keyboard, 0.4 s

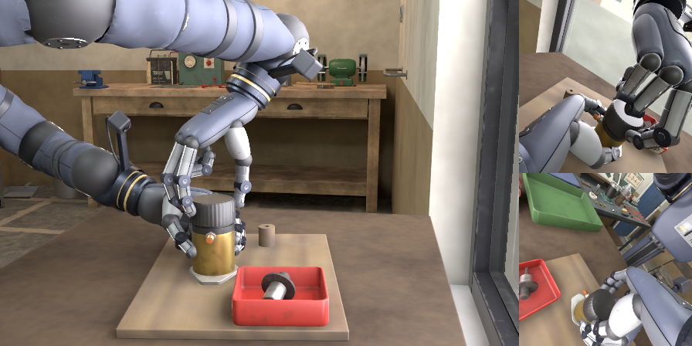R -60 188 741, 0 100 0, -90 0 -44, 52, tips 15 12 124, 24 79 125, 6 79 126, -10 40 66, -22 39 60. L -58 247 748, 42 44 -79, -88 0 -47, 44, tips 15 -13 124, 24 -71 125, 6 -72 126, -10 -43 56, -22 -42 51. Base. Camera 294, 0 20 98, 100 1 0

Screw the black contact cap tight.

R> f2 e15 x16 thumb 2 17 -3 index -1 -8 -1 middle 0 -8 -2 ring 0 0 -4 little 1 0 -3 L> x15
